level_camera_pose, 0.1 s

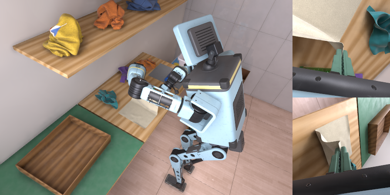R 184 1021 1032, -53 69 -48, -37 -71 -60, 2. L 3 1020 1127, -11 99 6, -95 -12 29, 2. Base. Camera 1149, 7 69 72, 99 -10 0
R546755508447569452463429440002 L501755532489599506405488529002 B500500500

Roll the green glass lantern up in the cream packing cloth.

R549761513449571452463431438000 L503761537490599505406489532000
